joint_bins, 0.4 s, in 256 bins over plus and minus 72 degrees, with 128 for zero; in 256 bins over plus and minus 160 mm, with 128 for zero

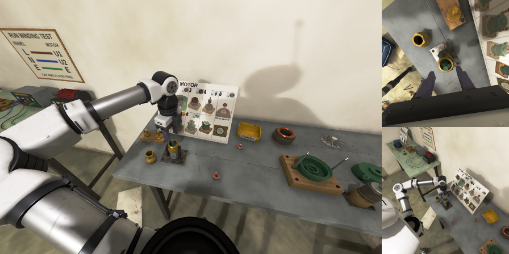R joints -73 110 76 117 66 93 -109, 639 75 148, 0 1 -100, 88 -47 0, 51. Torso joints 530. Base. Camera 254 -1 530, 75 -1 -66, -1 -100 0

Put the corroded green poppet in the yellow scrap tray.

128 126 131 130 131 126 127 118 128 128 128 128
